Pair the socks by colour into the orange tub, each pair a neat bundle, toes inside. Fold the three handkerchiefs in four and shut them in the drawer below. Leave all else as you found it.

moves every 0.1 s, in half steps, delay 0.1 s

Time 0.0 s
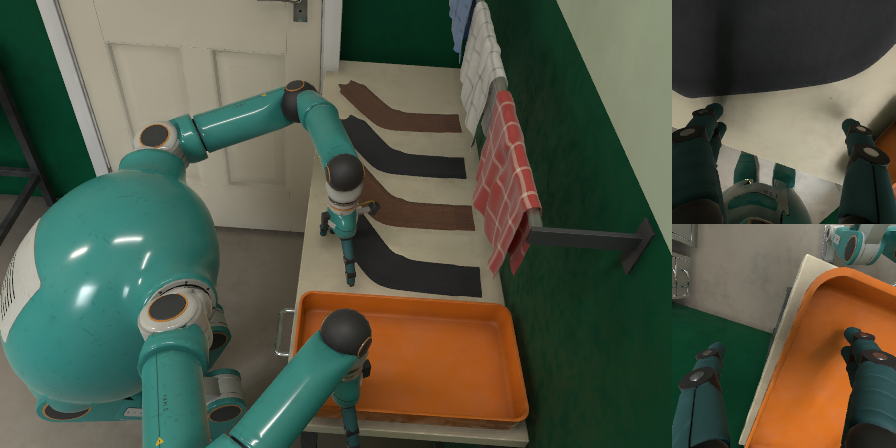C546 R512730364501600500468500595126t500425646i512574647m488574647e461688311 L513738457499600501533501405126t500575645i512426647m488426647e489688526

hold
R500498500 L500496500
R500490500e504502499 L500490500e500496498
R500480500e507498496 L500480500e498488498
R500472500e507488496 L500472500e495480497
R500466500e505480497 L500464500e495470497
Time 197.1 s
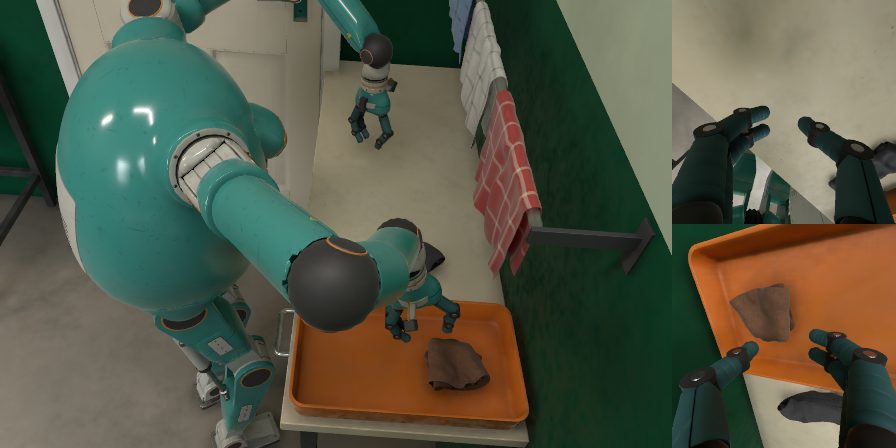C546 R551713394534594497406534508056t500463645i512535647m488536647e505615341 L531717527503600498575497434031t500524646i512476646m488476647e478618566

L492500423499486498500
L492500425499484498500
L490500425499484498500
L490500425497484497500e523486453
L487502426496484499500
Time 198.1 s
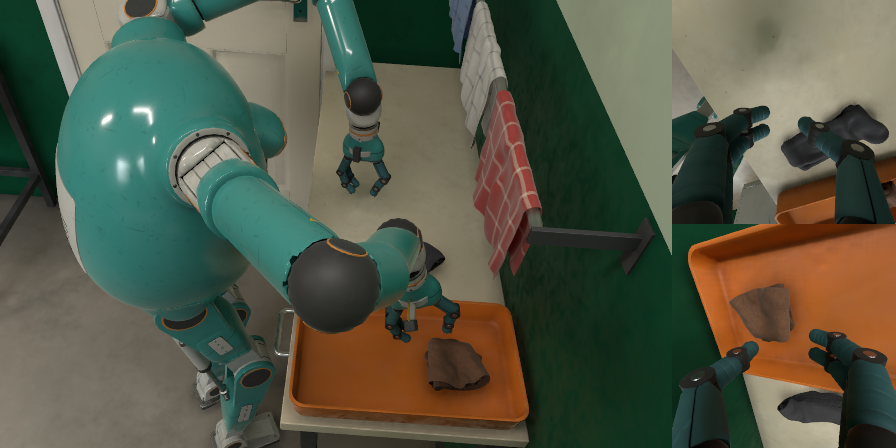C546 R551713394534594496406534508056t500463645i512535647m488536647e505615341 L524719483508600498592491463031t500524646i512477646m488476647e492614539

L483514427498482499500
L485514436499482498500
L486514444499484498500
L489510458498488499500
L493506471498494499500
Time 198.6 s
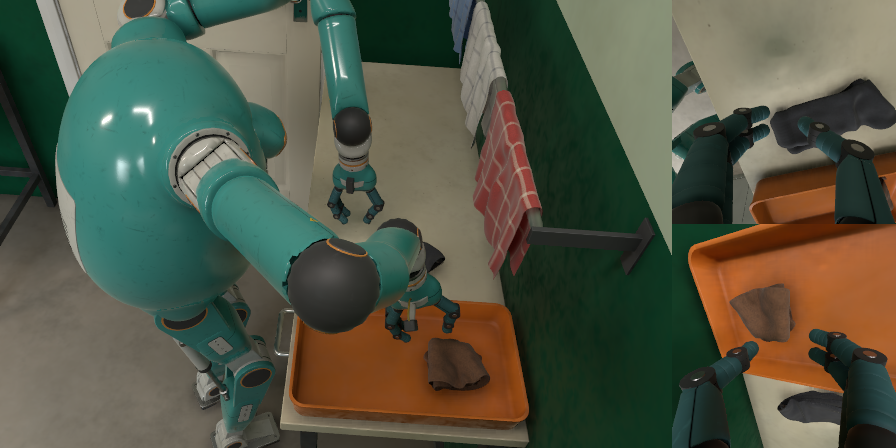C546 R551713394534594497406534508056t500463645i512535647m488536647e505615341 L521722469510599498596490476031t500524646i512477646m488476647e495616524

L497504487
L499502496500498500500
hold
hold
L498508499501500504500
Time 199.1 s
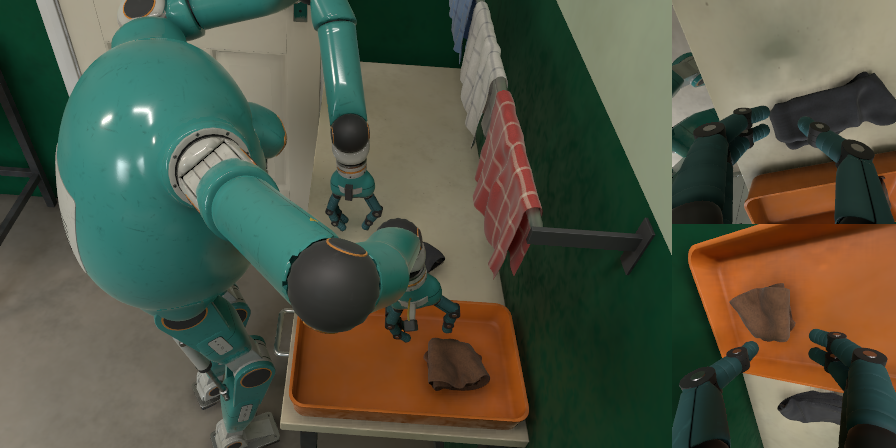C546 R551713394534594497406534508056t500463645i512535647m488536647e505615341 L521723467510600498597490477031t500524646i512477646m488476647e496617522

L497518497503500511500
L495530495505502520500
L495538495506502524500
L495542496505500520500
L495542496503500513500
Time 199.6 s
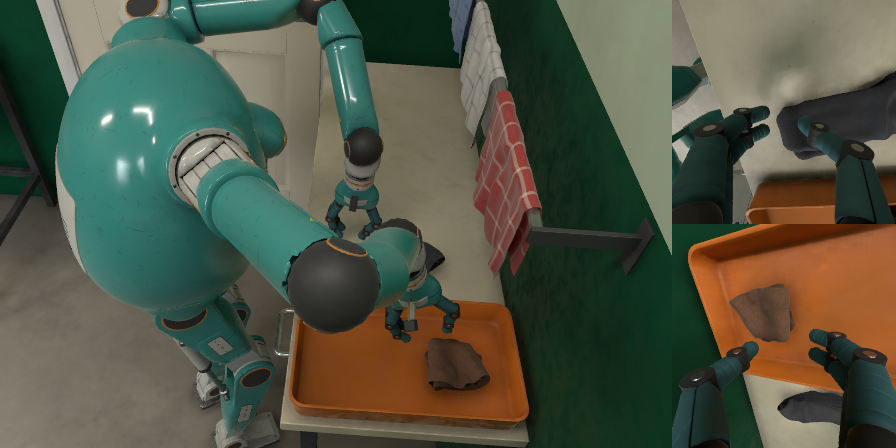C546 R551713394534594496406534508056t500463645i512535647m488536647e505615341 L519731466493600502597507477031t500524646i512477646m488476647e498629520

L496538499502500507500
L498532501
L500524500
L500518500
hold
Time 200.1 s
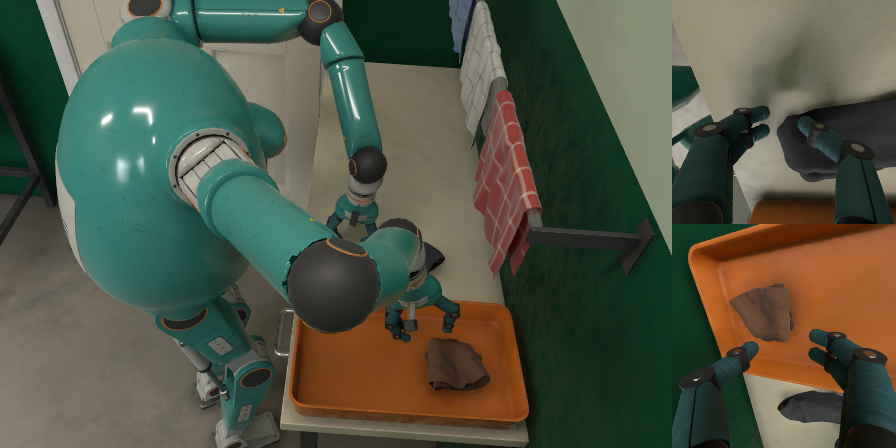C546 R551713394534594497406534508056t500463645i512535647m488536647e505615341 L518739466490599503597510477030t500524645i512477646m488476647e499636518

hold
hold
L499502498
L498502493
L497502487
L499502481
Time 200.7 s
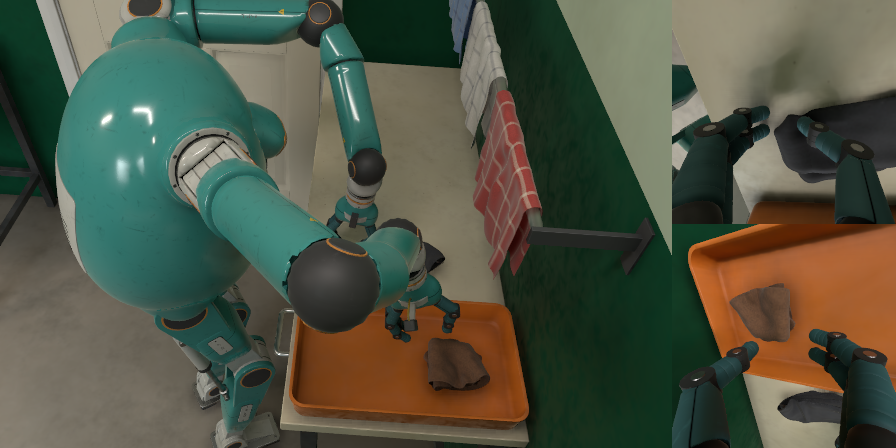C546 R551713394534594497406534508056t500463645i512535647m488536647e505615341 L518739464490600503597510477030t500523645i512477646m488476647e499636517

L500502479
L499502481t500502501
L498502483
L498502483
L497502487499500502500t500503501
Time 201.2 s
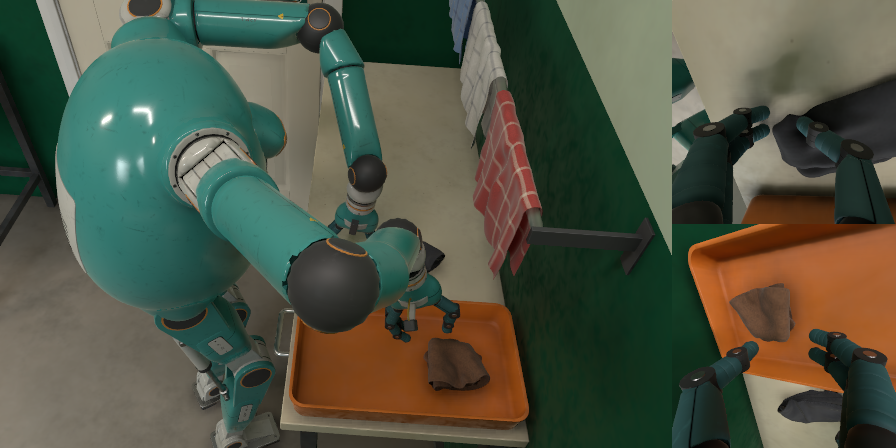C546 R551713394534594497406534508056t500463645i512535647m488536647e505615341 L518739459490600503597510477029t500523645i512477646m488476647e499637513

L498502491
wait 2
Lt500503501
hold
Rt500504500i500496500m500496500 L501498498500500500500t500504501
R502500501t500505500i500495500m500495500 L500482500499500498500
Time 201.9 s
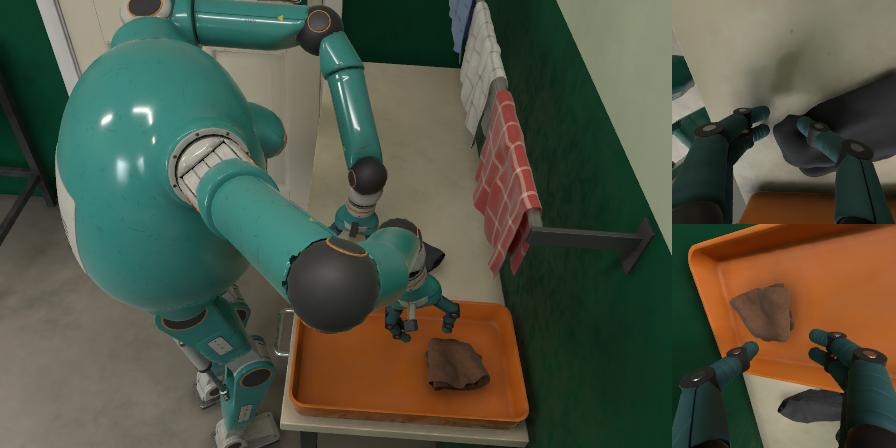C546 R551713394534594497406534508052t500465645i512534647m488534647e505615341 L518739458490599502597510477032t500525646i512477646m488476647e499637512

R501500502t500505500i500495500m500495500 L499464502499500496500e498460506
R500500508t500505500i500495500m500495500 L500450508500504494500t500499499
R498500514501498502500i500497499m500497499 L500444516498508493500t500498499
R498498522501496504500t500509498i500492498m500492498 L503448534497512495500
R496498528500494506500t500502500i500498500m500497500 L507458550499518496500t500499500
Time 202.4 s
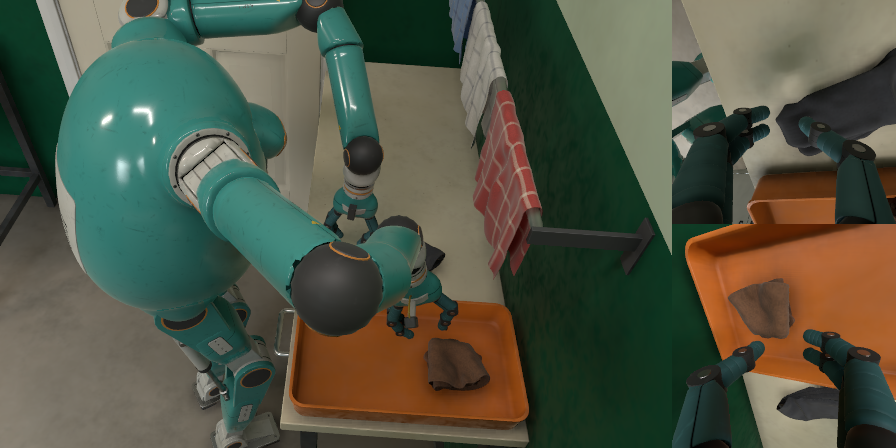C546 R551713397532595497406533507038t500472645i512527646m488527646e507618341 L519726462496600501596504472032t500525645i512477646m488476647e498624518

R494496536500492506500t500499501i500501501m500501501 L511464565499520498500t500499500
R495496540500490506500t500497501 L514468577499520498500
R492496543500492506500 L514476585499520498500
R492496545500492506500 L515480587499520498500
R491498547500492506500 L516484585499518498500
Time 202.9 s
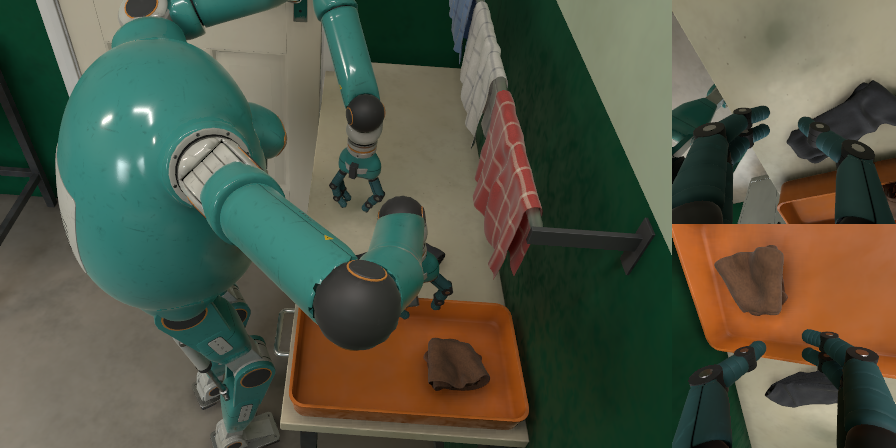C546 R549712409526597500403526499040t500471646i512528647m488528647e513627342 L523718486499600500588500452031t500524645i512477646m488476647e493618538

R494500546498492506500 L515488581501518498500
R494502546498492506500 L512494576501518498500
R494502546500494506500 L513496574500516500500
R494504546500494506500 L513494574500516500500e475496545
R494506546498492506500 L512494576502516501500
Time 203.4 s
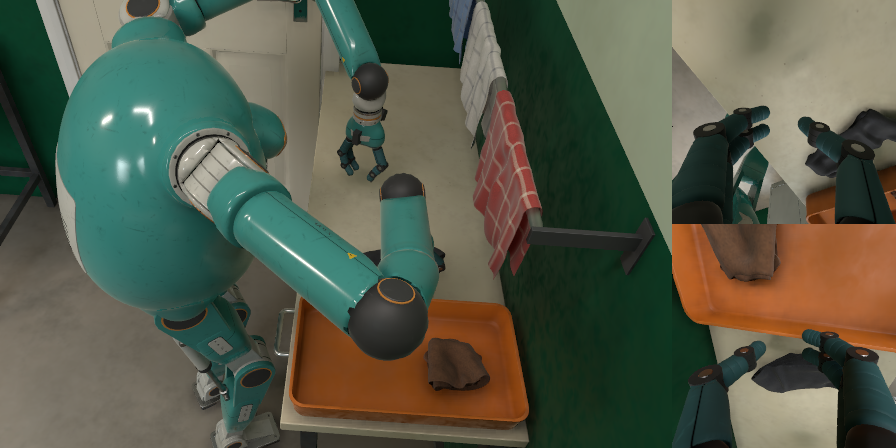C546 R547713423520598501402520492040t500471645i512528647m488528647e523640348 L526716507500600500579500438031t500524645i512477646m488476647e486617554

R493508548498492506500e539540538 L512496576502514501500
R494510550498494506500e538538542 L512498576500514500500
R494512552501494504500 L512496576500516500500
R494512552501492504500 L514494577501516498500
R492516552498492506500 L510500575500516500500
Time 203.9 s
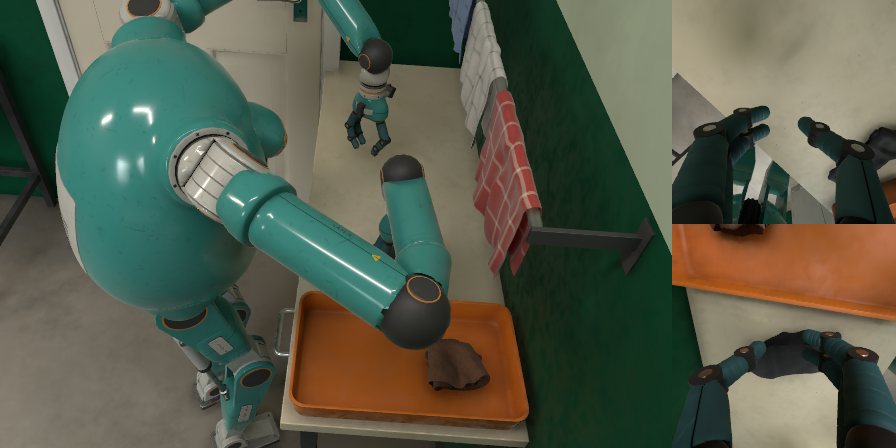C546 R545716437515599502402515485040t500471645i512528647m488528647e533651360 L529715529500600500569500427031t500524645i512477646m488476647e478618566

R493514554498494506500 L512498576500514500500
R494514550501494504500 L512500570500514500500
R495514542501494504500 L510500561502512501500
R495510532 L506498545502508499500
R496506524499498502500 L506498531501506498500
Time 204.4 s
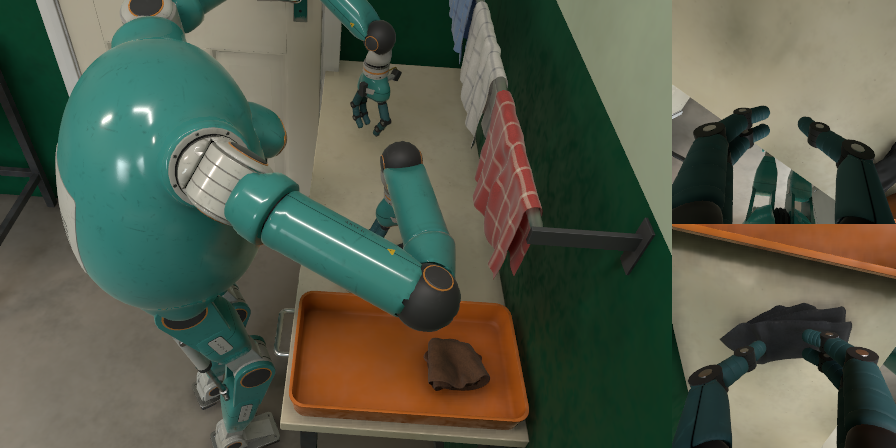C546 R543719448511599502402511481040t500471645i512528647m488528647e539660372 L531715544500600500561500421031t500524645i512477646m488476647e472621573

R499504512 L504500516
hold
hold
hold
hold
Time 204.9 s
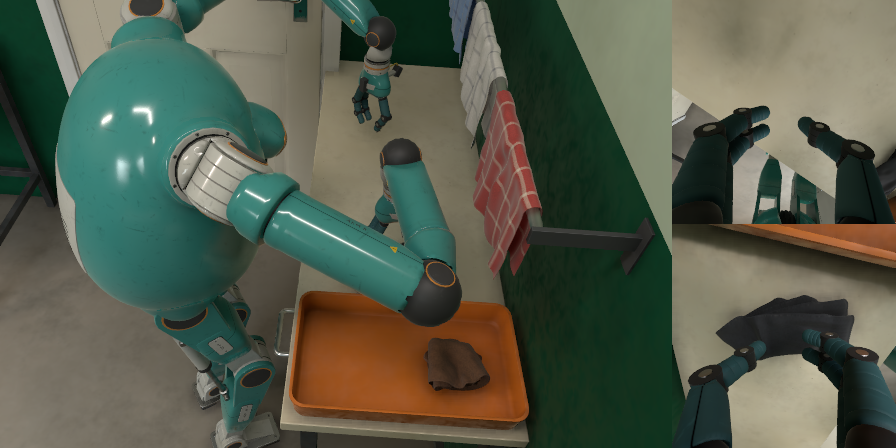C546 R543720449510599502403510480040t500471645i512528647m488528647e540661374 L532715546500600500560500420031t500524645i512477646m488476647e471621574

R487500503t500504500i500495500m500495500
R471502507499498502500t500505500m500494500
R456508509499496504500t500505500i500495500
R449514513499496504500t500505499i500496499m500496499
R449518511499496504500t500501500i500499500m500499500
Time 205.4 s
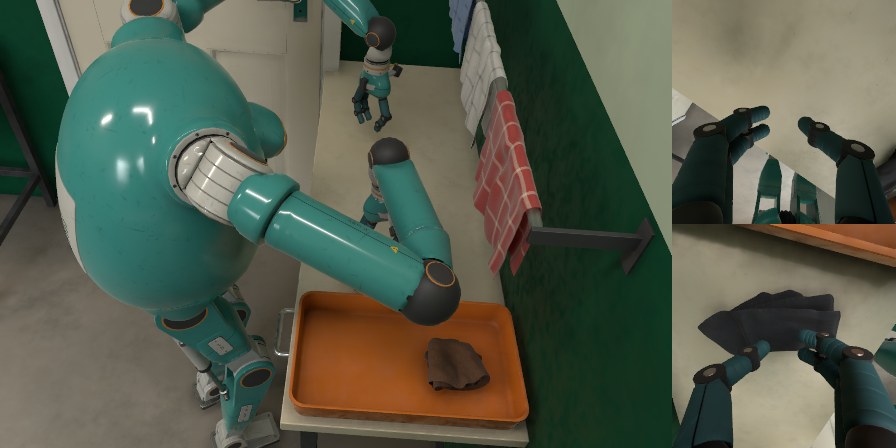C546 R534721451508600501403508478029t500477645i512522647m488522647e540664376 L532715546500600500560500420031t500524645i512477646m488476647e471621574

R454522510498496506500
R460524510500498506500
R465528507500498506500
R470532504
R478536504499498502500
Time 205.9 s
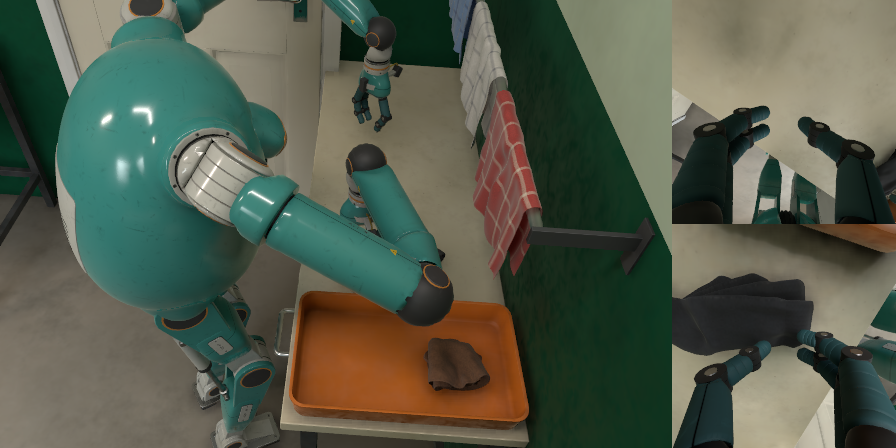C546 R523730454504600501403504475029t500477645i512522647m488522647e539671380 L532715546500600500560500420031t500524645i512477646m488476647e471621574

R481538503
R487538501
R492532500e496514501
R496522501
R498510501
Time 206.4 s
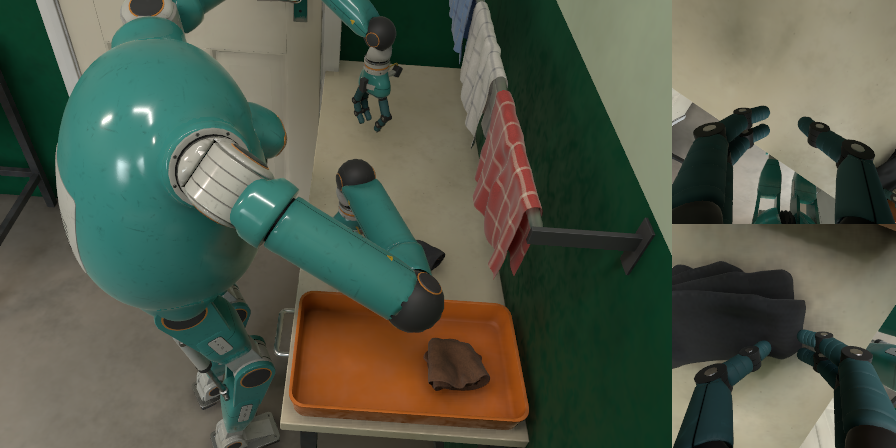C546 R520738454503600501403503475029t500477645i512522647m488522647e537677381 L532715546500600500560500420031t500524645i512477646m488476647e471621574

R500502500
hold
hold
R500502500
hold
R500502500
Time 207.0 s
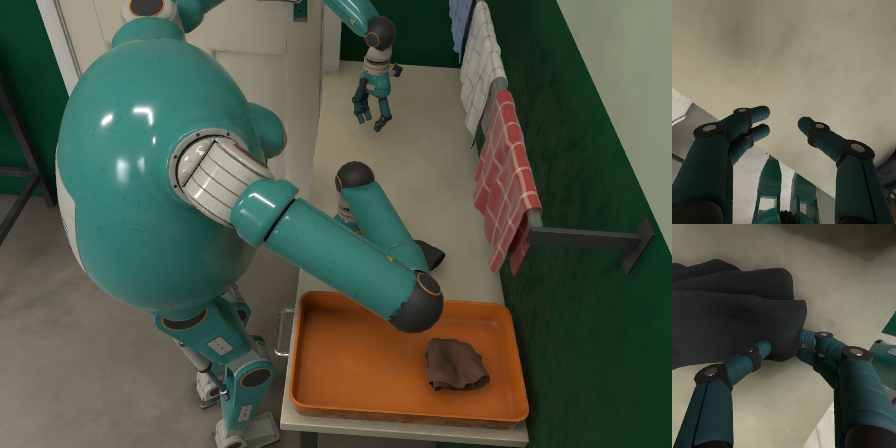C546 R520739454503600501403503475028t500477645i512522647m488522647e537677381 L532715546500600500560500420031t500524645i512477646m488476647e471621574

hold
hold
R500502500i500499500
R500504500
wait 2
R502504501t500505500i500495500m500494500
R504504501
R504502501i500495500m500494500
R504502501t500504500i500495500m500494500
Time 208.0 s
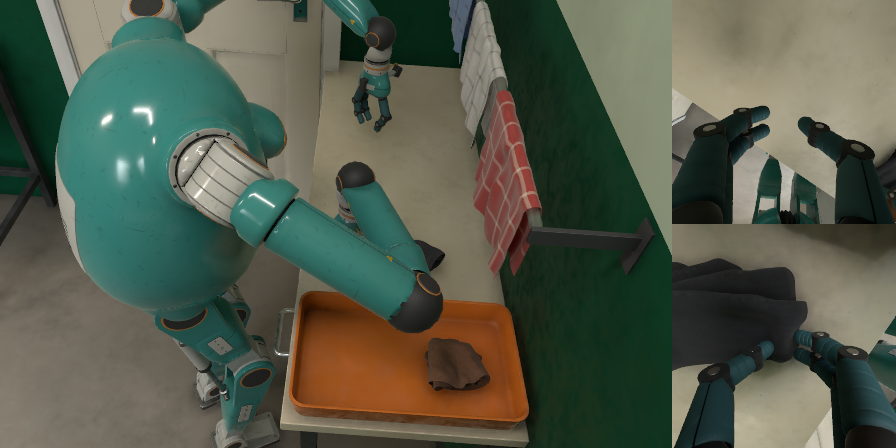C546 R521739454503600501403504475019t500481645i512517647m488517647e537677381 L532715546500600500560500420031t500524645i512477646m488476647e471621574

R504504501t500504500i500495500m500494500
R504504501t500504500i500495500m500494500
R504502501t500504500i500495500m500494499
R504502501t500504500i500495500m500494499
R504504501t500504500i500495500m500494500
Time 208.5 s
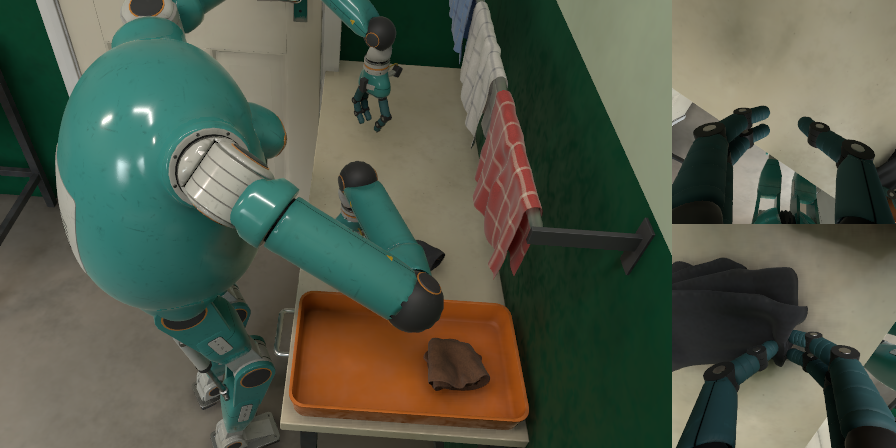C546 R522739455503600501403504475006t500486645i512510647m488508646e537677382 L532715546500600500560500420031t500524645i512477646m488476647e471621574

R504504501t500505500i500495500
R504504501i500494500m500495500
R504504501t500503500i500494499m500494499
Rt500499500i500493499m500494499
R502504499i500493499
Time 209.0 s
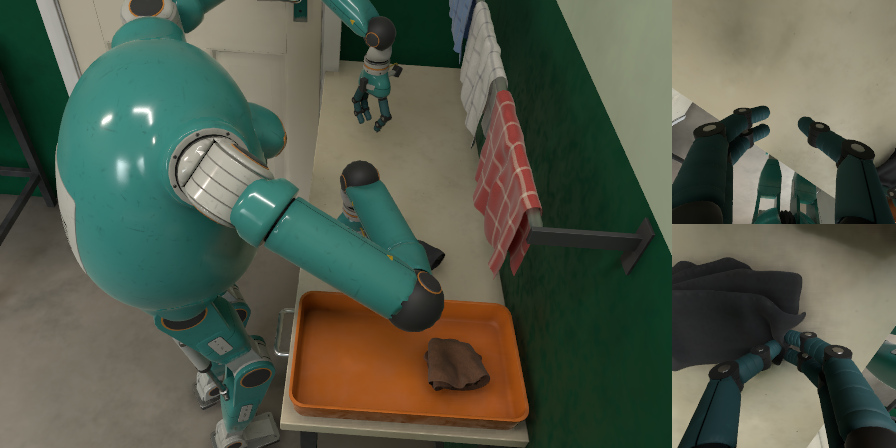C546 R523739455503600501403503475001t500488646i512507648m488505648e538676382 L532715546500600500560500420031t500524645i512477646m488476647e471621574

Rt500509496i500492496m500492496
Rt500518492i500487493m500487493
R502504501t500525488i500483490m500482490
R500498500
R501490498
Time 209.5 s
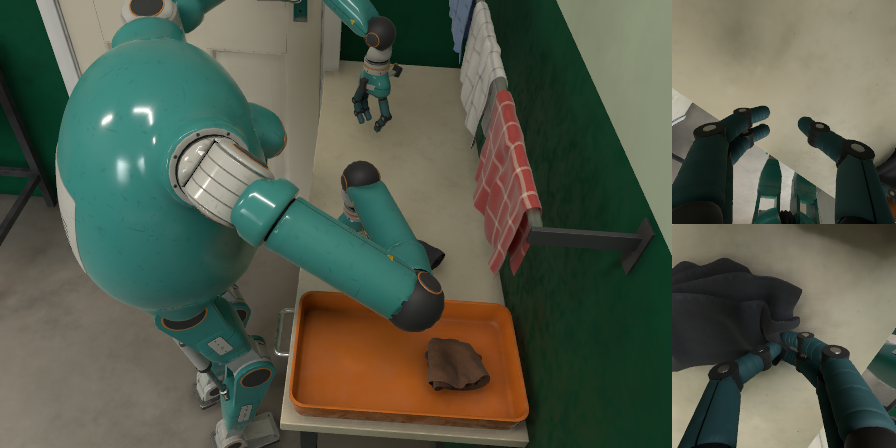C546 R523739455503600501403503475000t500489645i512504646m488503647e538676382 L532715546500600500560500420031t500524645i512477646m488476647e471621574

R505478497
R507466498
R507462496
R510460492
R513460491
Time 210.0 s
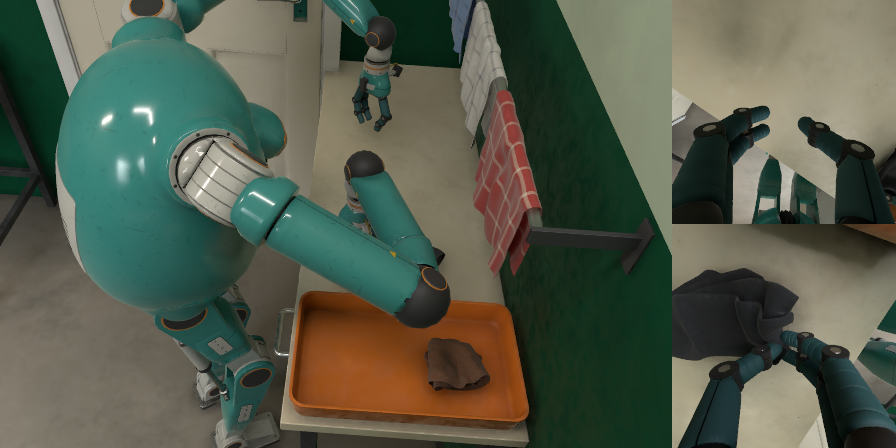C546 R525728453503600501403503475000t500489645i512504646m488503647e539671380 L532715546500600500560500420031t500524645i512477646m488476647e471621574

R515462490
R519464491
R521466491
R521470491
R521474493
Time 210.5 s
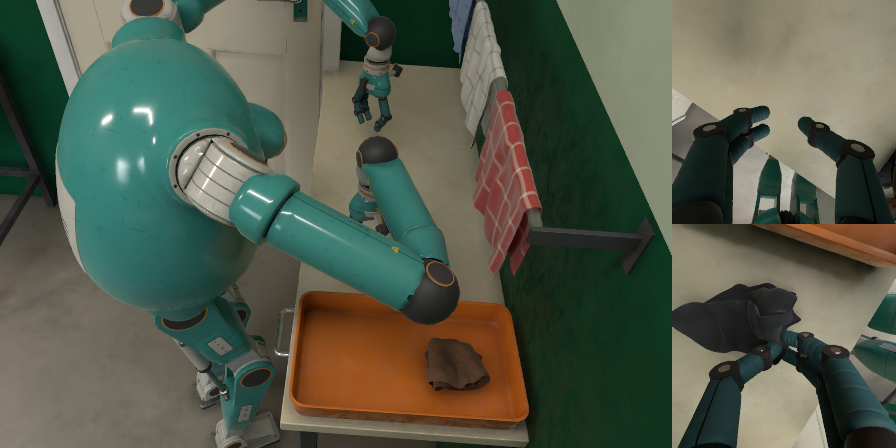C546 R530719451503600501403503475000t500489645i512504646m488503647e540664377 L532715546500600500560500420031t500524645i512477646m488476647e471621574

R518478495
R513484497
R509492498
R504498499
hold
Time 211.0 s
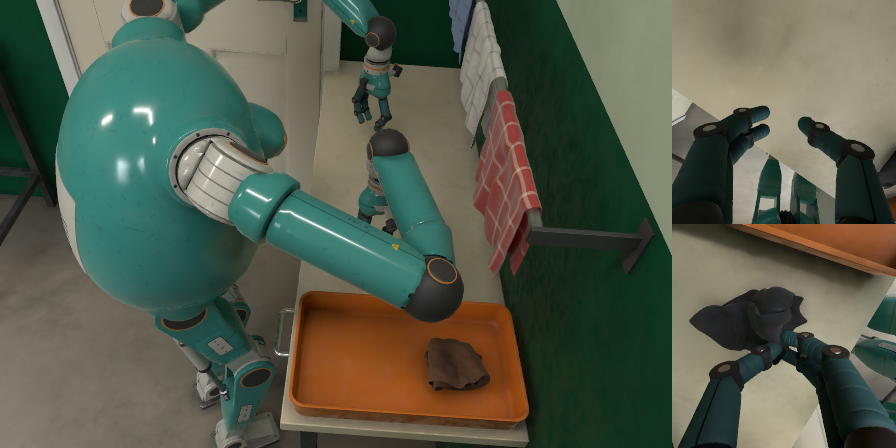C546 R533716450503600501403503475000t500489645i512504646m488503647e541661375 L532715546500600500560500420031t500524645i512477646m488476647e471621574

hold
hold
R501508498500494500500
R501520496500488500500
R499532496501482498500
R495540495501480498500
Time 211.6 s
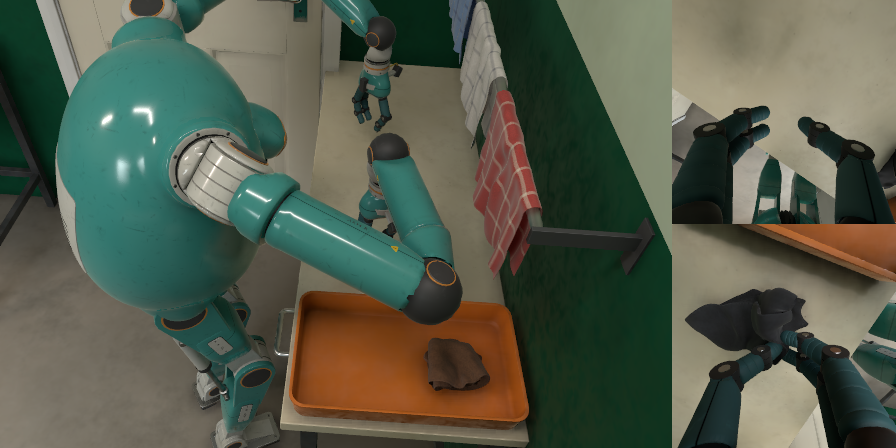C546 R533720449503600501406504467000t500489645i512504646m488503647e540662375 L532715546500600500560500420031t500524645i512477646m488476647e471621574

R489540495500484500500
R485540496500490500500e493514496
R483540495500492500500e493514496
R483540495
R485538496500498500500
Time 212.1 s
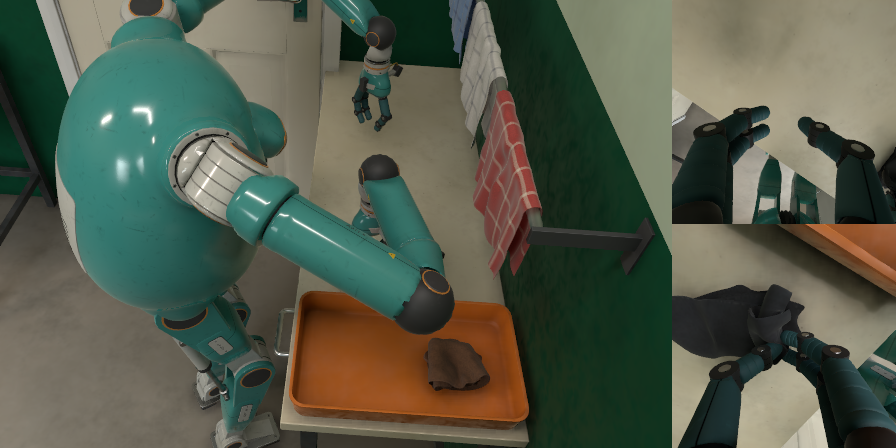C546 R529732448503600501410503457000t500490645i512504646m488503647e538667374 L532715546500600500560500420031t500524645i512477646m488476647e471621574

R488530499
R492522498
R494516498
R498510499
hold
